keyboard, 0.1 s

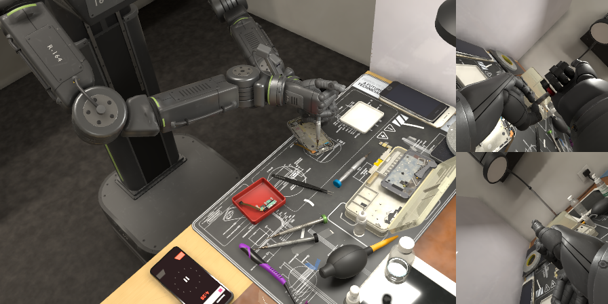R 160 600 680, 94 0 34, 34 0 -94, 0, tips 46 84 65, 19 39 48, 5 38 45, -11 35 39, -24 40 56. L 114 679 653, -4 0 -100, -100 0 4, 1, tips 16 -28 91, 16 -44 91, 6 -38 52, -8 -36 47, -18 -35 42. Base. Camera 763, -8 75 66, 99 11 0

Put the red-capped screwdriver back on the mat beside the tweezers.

L> e1 x1
